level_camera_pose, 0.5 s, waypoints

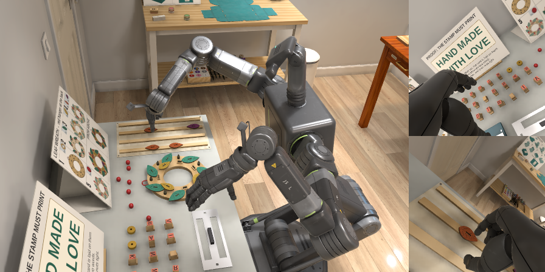R -188 1013 1345, -1 100 3, -27 -3 96, 23, tips 15 20 124, 15 73 126, 6 43 74, -10 40 66, -21 39 59. L 46 789 733, -3 100 0, 98 3 17, 96, tips 15 12 123, 21 -106 124, 4 -106 125, -13 -107 122, -28 -104 102. Base. Camera 1898, 2 62 78, 100 -3 0
R453753586499600503473497596023t500500500i500500500m500500500r500500500l500500500 L512697433497600500598503517096t500500500i500500500m500500500r500500500l500500500 B500500500

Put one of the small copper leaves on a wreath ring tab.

R450757595500600503498497600023i500499500r500500499
